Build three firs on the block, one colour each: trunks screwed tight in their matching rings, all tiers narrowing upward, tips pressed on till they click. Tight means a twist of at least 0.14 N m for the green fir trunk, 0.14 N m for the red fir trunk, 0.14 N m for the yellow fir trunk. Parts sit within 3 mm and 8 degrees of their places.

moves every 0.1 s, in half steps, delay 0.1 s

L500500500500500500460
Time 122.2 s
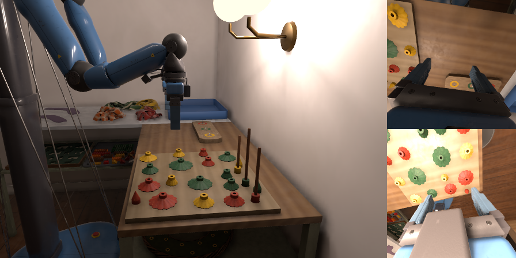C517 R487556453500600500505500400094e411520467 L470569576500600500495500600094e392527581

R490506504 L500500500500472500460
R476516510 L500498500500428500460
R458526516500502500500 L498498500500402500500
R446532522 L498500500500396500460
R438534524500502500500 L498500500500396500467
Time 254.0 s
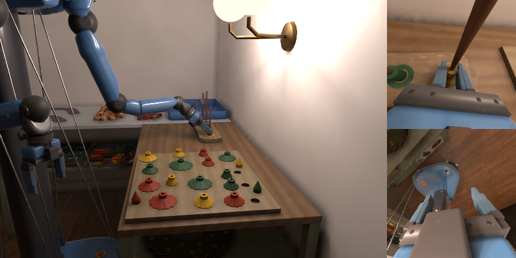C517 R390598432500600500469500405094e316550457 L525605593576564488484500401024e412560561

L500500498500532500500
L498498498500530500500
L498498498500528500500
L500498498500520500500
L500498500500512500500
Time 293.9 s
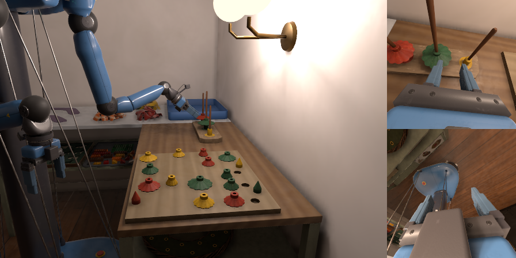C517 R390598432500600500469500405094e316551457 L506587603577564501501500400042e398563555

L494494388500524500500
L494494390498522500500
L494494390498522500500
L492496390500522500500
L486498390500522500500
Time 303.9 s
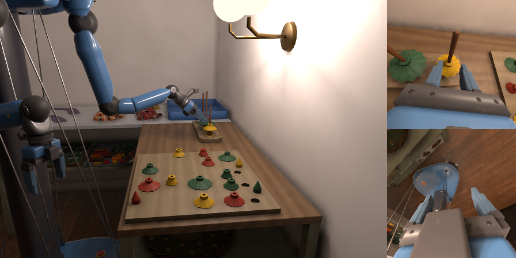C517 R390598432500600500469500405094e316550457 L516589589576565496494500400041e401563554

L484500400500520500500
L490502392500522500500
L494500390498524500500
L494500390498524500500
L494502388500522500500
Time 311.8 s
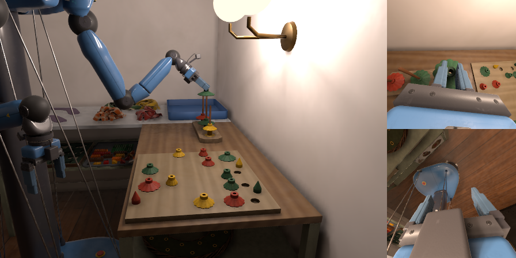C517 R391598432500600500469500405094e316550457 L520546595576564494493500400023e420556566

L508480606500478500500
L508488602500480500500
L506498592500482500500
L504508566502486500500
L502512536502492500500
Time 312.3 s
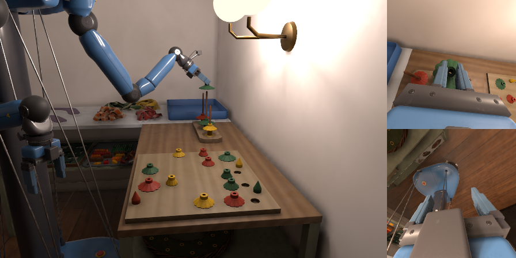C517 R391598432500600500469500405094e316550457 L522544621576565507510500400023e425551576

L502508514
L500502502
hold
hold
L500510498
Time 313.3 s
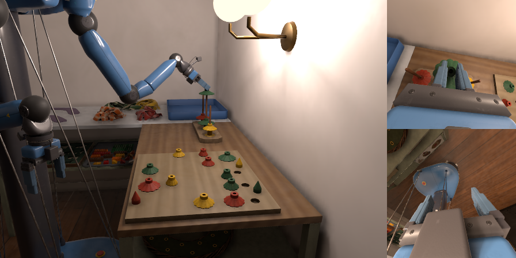C517 R391598432500600500469500405094e316550457 L522555622576565508511500401023e421553574

L500598500
L500604500
L498600500
L498588498
L498560500
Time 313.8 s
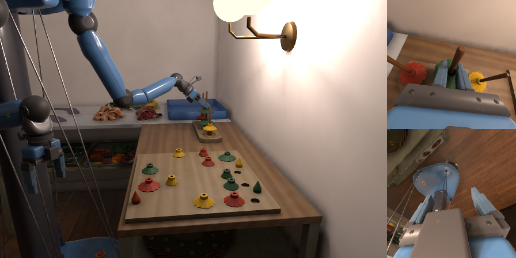C517 R391598432500600500469500405094e316550457 L522582622576564508511500401023e415557569

L498534500500498500519
L500514500
L500504498500500500500
hold
hold
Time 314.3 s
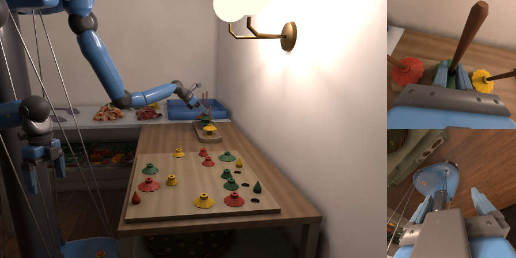C517 R390598432500600500469500405094e316550457 L522587622576564509511500401036e414557568

hold
hold
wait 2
L486494500
L472486496
L460480488500502500500
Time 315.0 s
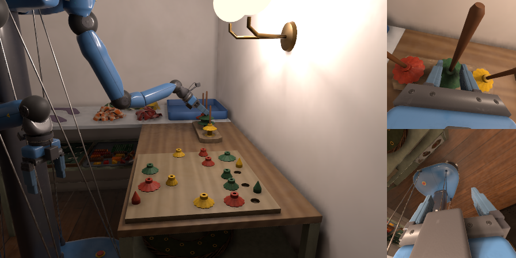C517 R391598432500600500469500405094e316550457 L519585622576564509511500401042e412558567

L454478478500504500500
L458486448500512500500
L466494416500522500500
L474500398500526500500
L478502390500528500500
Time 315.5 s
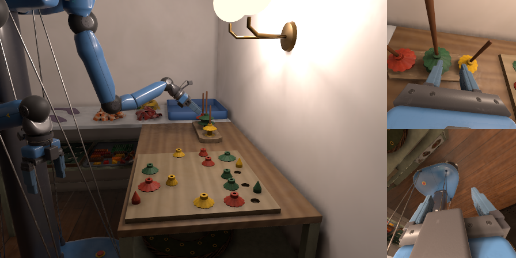C517 R390598432500600500469500405094e316551457 L509582605577564498497501400042e402562559

L478504388498530500500
L478504388498530500500
L478504388500530500500
L478504388500530500500
L478504390498528500500
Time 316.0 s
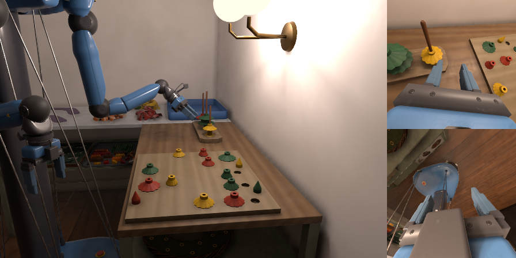C517 R390598432500600500469500405094e316551457 L502583574573565478470501404042e392564550

L476504390498528500500
L472504390500528500500
L470504390500528500500
L470506390498526500500
L468506392498524500500
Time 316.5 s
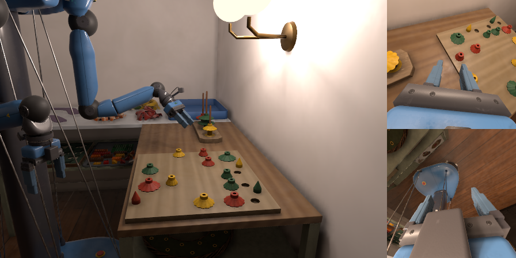C517 R390598432500600500469500405094e316550457 L495584544565565460447501415042e382564545

L466506394498524500500
L466506394498524500500
L466508394500524500500
L466510394500524500500
L464510394498524500500
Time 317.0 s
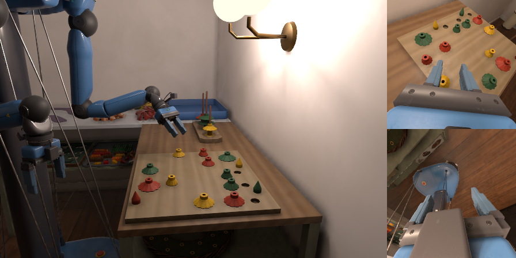C517 R390598432500600500469500405094e316550457 L485587515555565447430501429042e375564547

L462508396498522500500
L462508396498522500500
L462510396498522500500
L462510396500522500500
L462508396500522500500
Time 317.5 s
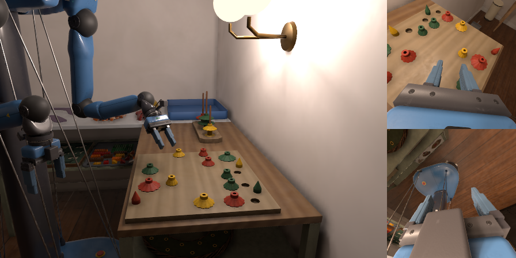C517 R390598432500600500469500405094e316550457 L475589486542565437417500445042e376564551

L464508396498522500500
L464510396498522500500
L466516402500522500500
L468522412500520500500
L478524440498512500500
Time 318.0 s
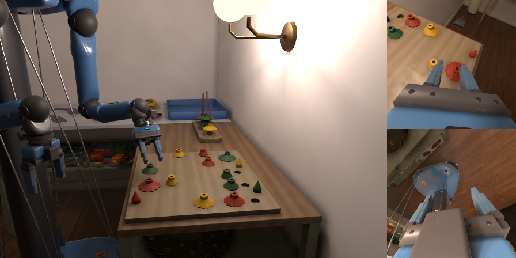C517 R391598432500600500469500405094e316550457 L465593459529565429407501462042e384564548

L490524468498506502500
L496516488
hold
hold
hold
L502508500
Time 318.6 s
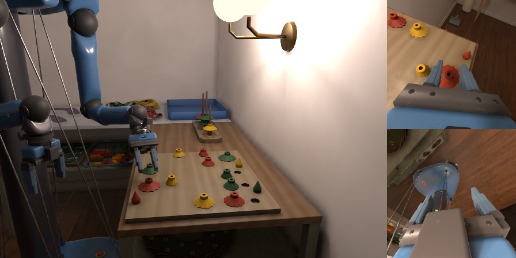C517 R390598432500600500469500405094e316550457 L463597455527564428406500465042e385564547

L502518500
L502528500
L500534502
L500528500
L500520500500500498460
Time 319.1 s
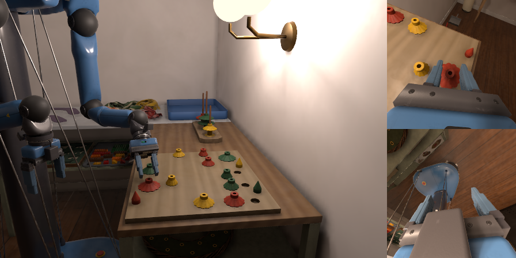C517 R391598432500600500469500405094e316550457 L463603455527564428406499465042e385564547

L500510500500500498460
L500504500500500500460
hold
L500500500500500500464
hold
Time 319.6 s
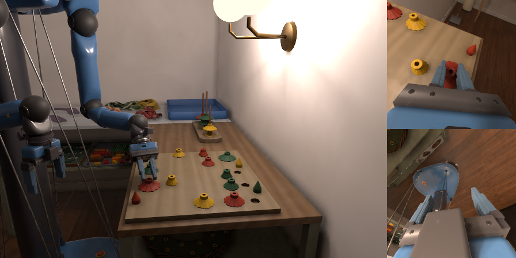C517 R390598432500600500469500405094e316550457 L464605455527564428406500465025e385564547

hold
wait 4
L500488500
L500474500
L500456500
L500444500
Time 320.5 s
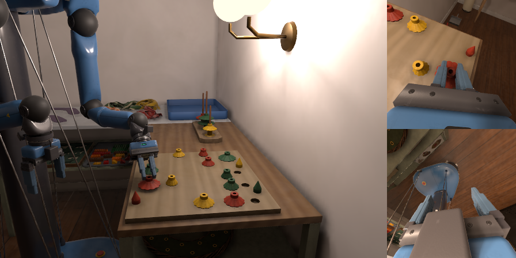C517 R391598432500600500469500405094e316550457 L464602455527564428406500465024e385564547

L500452500
L500468500
L500484500
hold
hold
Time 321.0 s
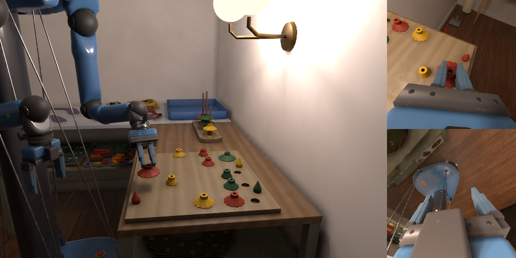C517 R390598432500600500469500405094e316550457 L464592455527564428406500465024e386564547

L504496514500498500500
L510492530500494500500
L518484556500488500500
L524480580500482500500
L528476594500478500500
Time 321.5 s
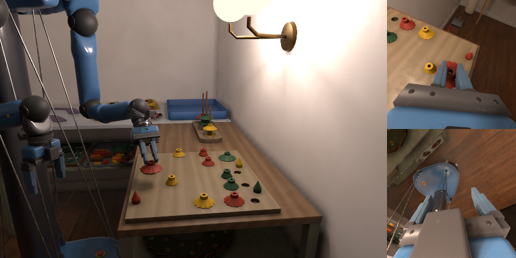C517 R391598432500600500469500405094e316550457 L467590464532564430409500459024e381564550

L532474598500478500500
L532474600502478500500
L534474600502478500500
L534474600500478500500
L534472600500478500500
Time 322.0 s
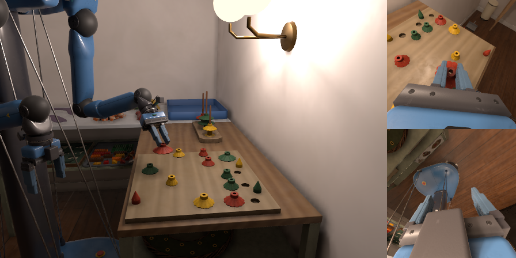C517 R390598432500600500469500405094e316550457 L475583492545564438419500441024e374564550

L532474602502478500500
L532474602502476500500
L532474602502476500500
L530474602500478500500
L530474602500478500500
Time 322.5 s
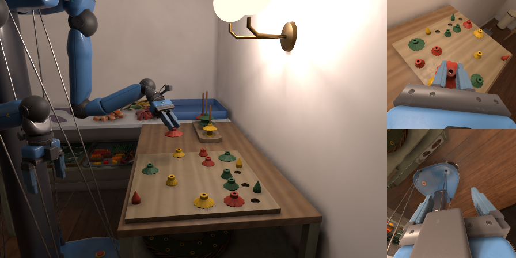C517 R390598432500600500469500405094e316550457 L484576520557564449433500426024e375564546

L530474604502476500500
L528476604502476500500
L528476606500476500500
L526476606500476500500
L524476606502476500500
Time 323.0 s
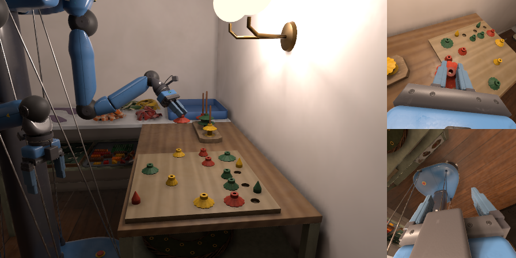C517 R390598432500600500469500405094e316550457 L491569548567564462451499413024e385564546

L524476606502476500500
L522476606500476500500
L522476608500476500500
L520476608502476500500
L518476606502476500500
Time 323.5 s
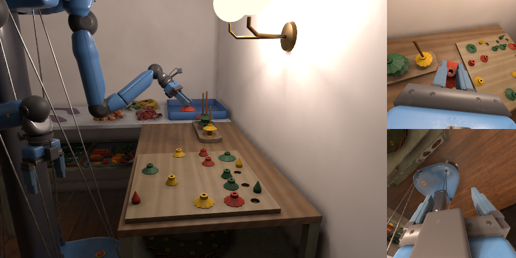C517 R390598432500600500469500405094e316550457 L497562578574564478471500404024e397564554

L516476606500476500500
L518476606500476500500
L518478606502476500500
L520478606502476500500
L524478606500474500500
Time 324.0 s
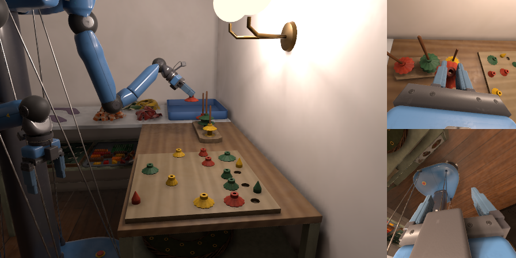C517 R391598432500600500469500405094e316550457 L502556607577564495493500400024e407560566

L528480606500474500500
L530482602500474500500
L536482602502474500500
L540486600502474500500
L542492594500476500500
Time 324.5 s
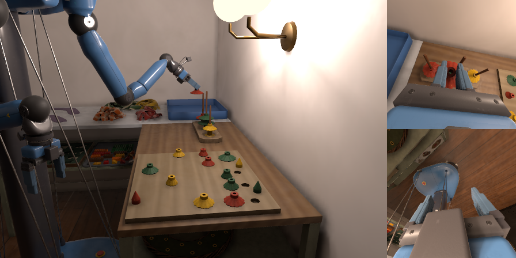C517 R390598432500600500469500405094e316550457 L511551636575564513517500401024e419552580

L540498586500478500500
L528504560502484500500
L516510532502490500500
L508508512
L502502502
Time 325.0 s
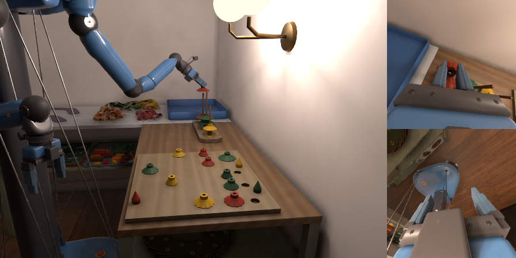C517 R391598432500600500469500405094e316550457 L518552653573565524531500405024e425546586

hold
hold
L500510500
L500520500
L500526500
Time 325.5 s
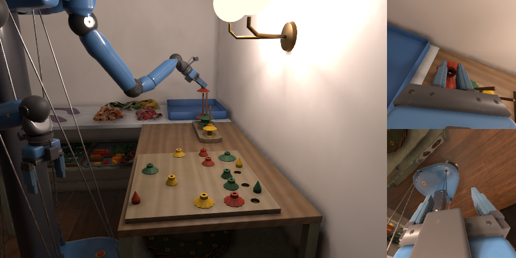C517 R391598432500600500469500405094e316550457 L518554653572565524531500405024e424547585

L500530500
L498544500
L500558500
L500578500
L500590500
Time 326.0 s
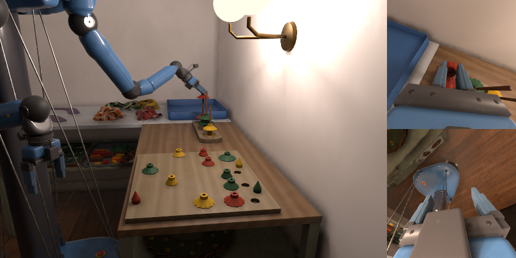C517 R390598432500600500469500405094e316550457 L518566653573564524531500405024e421549583

L500588500
L498574498
L498550500
L500528500500498500518
L500512500
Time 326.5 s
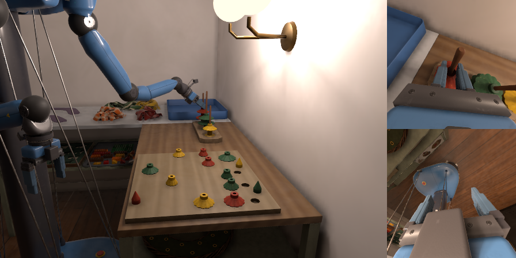C517 R391598432500600500469500405094e316550457 L518586653573564524532500405024e420551581

L500504498
hold
hold
hold
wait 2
L486492496
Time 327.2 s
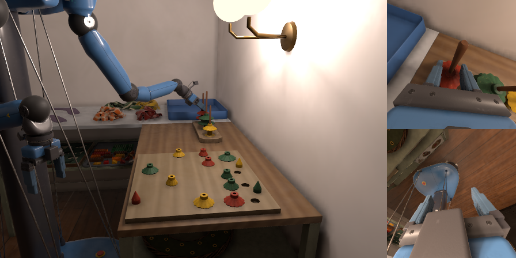C517 R391598432500600500469500405094e316550457 L518587653572564525532500405042e420551581

L474484490
L464480482500502500500
L462480472500504500500
L470486444500508500500
L484494416500514500500
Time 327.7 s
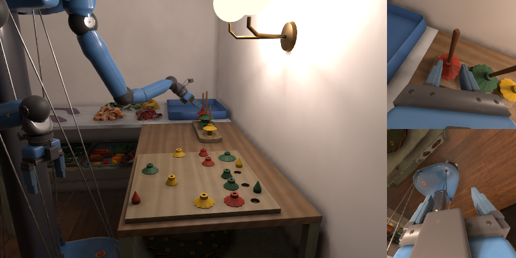C517 R390598432500600500469500405094e316550457 L510583645573564522529500404042e412556574

L494500398500520500500
L498502392500522500500
L502504388500522500500
L502506388498520500500
L502506390498520500500
